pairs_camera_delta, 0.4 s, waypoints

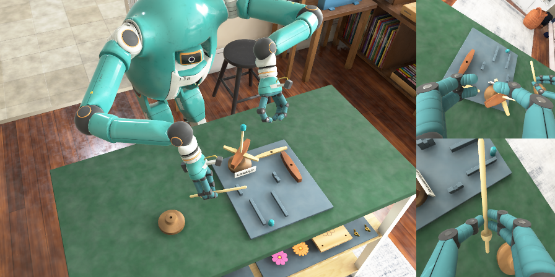R 11 166 1171, 38 76 53, -15 62 -77, 2, tips 0 -10 145, 12 10 147, -12 10 147. L 215 -55 1233, 15 98 16, -73 22 -65, 24, tips 0 21 130, 12 -20 131, -12 -20 131. Base. Camera 1864, 0 -67 -74

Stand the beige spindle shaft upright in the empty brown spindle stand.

R: position x=-48 y=+3 z=-37 rotation rx=-8.6 ry=+23.8 rz=-5.3 grip=-2 thumb thumb_x=+0 thumb_y=+11 thumb_z=-5 index index_x=+0 index_y=-8 index_z=-3 middle middle_x=+0 middle_y=-8 middle_z=-3 | L: position x=+0 y=+0 z=+0 rotation rx=+0.0 ry=+0.0 rz=-0.1 grip=+1 thumb thumb_x=+0 thumb_y=+0 thumb_z=+1 index index_x=+0 index_y=+0 index_z=+0 middle middle_x=+0 middle_y=+0 middle_z=+0 | base forward=+0 left=+0 turn_left=+0.0
